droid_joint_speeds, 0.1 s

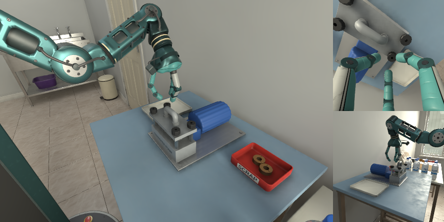R joints -59 40 74 -43 -111 -103, 398 386 173, 0 0 -100, -81 59 0, 37, tips 0 -27 153, 23 13 153, -23 13 152. Torso joints 781. Base. Camera 590 -107 435, -32 79 -52, 94 34 -6

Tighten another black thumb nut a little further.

[0.19, -0.13, 0.38, 0.14, 0.30, -0.72, 0.75, 0.000, 0.000, 0.000, 0.000, 0.000, 0.000, 0.000, 0.000, 0.000, 0.000, 0.000, 0.000, 0.00]
